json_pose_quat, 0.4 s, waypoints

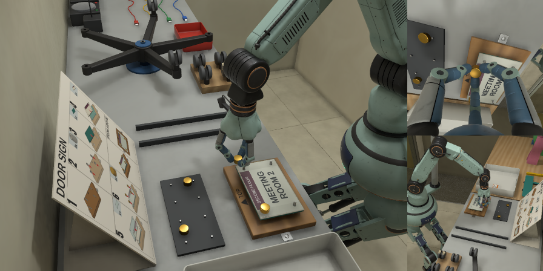R 365 279 91, 0 -1 -100, -99 -15 0, 16, tips 0 -16 146, 15 8 146, -14 8 146. Base. Camera 330 965 724, 14 -76 -64, -98 -18 1
{"arm": {"position": [0.365, 0.279, 0.091], "rotation": [0.003, 0.759, -0.652, 0.003], "gripper": 0.016, "thumb": [0.000, -0.016, 0.146], "index": [0.015, 0.008, 0.146], "middle": [-0.014, 0.008, 0.146]}, "base": [0.000, 0.000, 0.000]}

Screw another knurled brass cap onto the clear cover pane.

{"arm": {"position": [0.348, 0.265, 0.091], "rotation": [0.002, 0.867, -0.499, -0.001], "gripper": 0.001, "thumb": [0.000, -0.008, 0.143], "index": [0.005, 0.003, 0.141], "middle": [-0.004, 0.003, 0.141]}}
